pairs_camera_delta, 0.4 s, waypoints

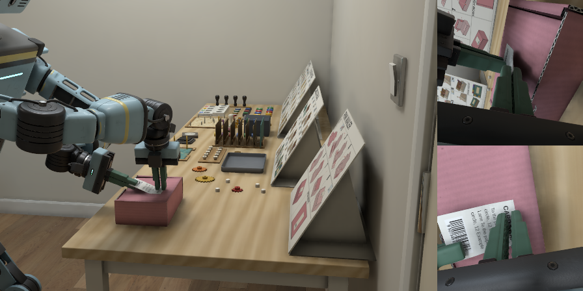R -156 105 1453, 3 89 46, 99 2 -11, 6. L -231 102 1443, 93 36 -4, -34 90 27, 0. Base. Camera 533, 0 -97 -24

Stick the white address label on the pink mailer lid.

R: position x=+0 y=+4 z=+1 grip=+2 | L: grip=-1 | base forward=+0 left=+0 turn_left=+0.0
